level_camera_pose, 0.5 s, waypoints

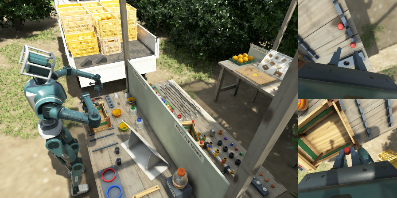R -508 1117 1220, 0 100 -1, 15 -1 -99, 20. L -534 1221 1680, -1 100 0, 29 0 96, 38. Base. Camera 1297, 0 61 79, 100 0 0
R373779555500600499515499401020 L366805670499600500529500596038 B500500500

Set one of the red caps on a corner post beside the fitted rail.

R356779586500600499515499401000 L367808675500600500535500594038
